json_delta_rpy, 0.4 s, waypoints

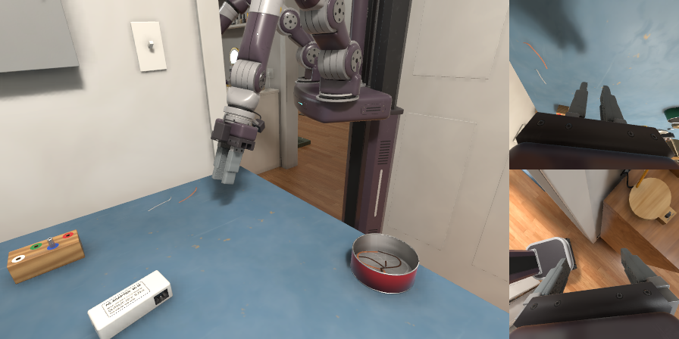R 513 -74 940, 6 42 -91, 100 -8 2, 94. L 411 501 876, 31 27 -91, -65 76 0, 26. Base. Camera 355 1081 1148, -2 -91 -41, -100 5 -5

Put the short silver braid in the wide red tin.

{"right": {"position": {"x": -0.1, "y": -0.1, "z": 0.1}}, "left": {"position": {"x": 122.9, "y": -98.7, "z": -0.6}, "rotation": {"roll": 0.3, "pitch": 0.4, "yaw": -7.2}, "grip": 0.31}}
